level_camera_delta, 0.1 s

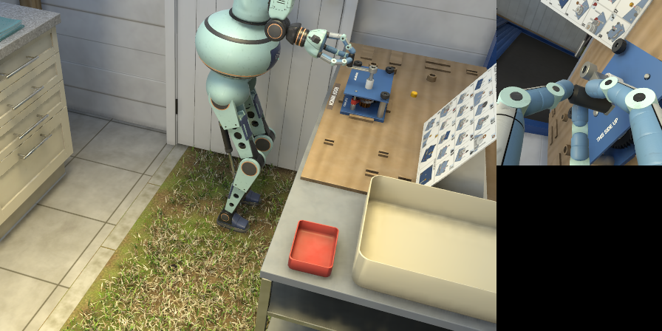R 383 724 1616, 94 17 -31, -16 98 6, 16, tips 0 -15 145, 13 8 146, -15 10 146. Base. Camera 1755, 5 59 80, 100 -8 0

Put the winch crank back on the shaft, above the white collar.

R500504500500500500485t500512494i467492478m533488477 B500500500
